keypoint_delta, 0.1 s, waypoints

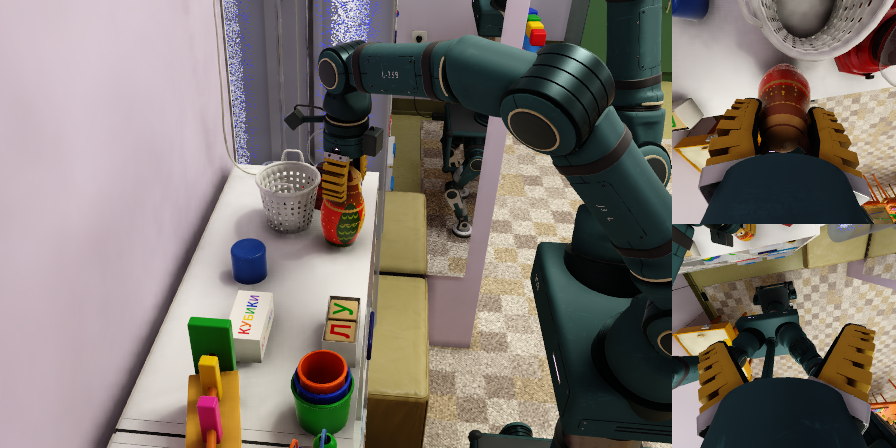R 198 262 990, 0 100 0, 10 0 99, 87. L 19 565 914, 0 100 -1, 44 1 90, 47. Camera 679, 0 58 82, 100 -1 0

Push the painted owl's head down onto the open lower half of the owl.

R500500500 L500506499495500492505500512
